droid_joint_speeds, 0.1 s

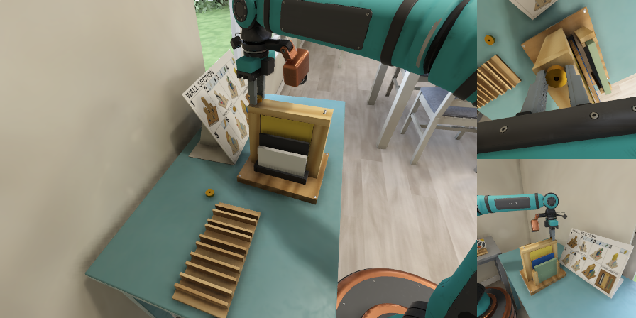R joints 27 4 85 0 91 168, 627 -285 262, 0 0 -100, -25 -97 0, 26. Camera 396 282 581, 36 -65 -67, -90 -42 -7

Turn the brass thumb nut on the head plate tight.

[0.00, 0.00, 0.00, 0.00, 0.00, 0.00, 0.63]
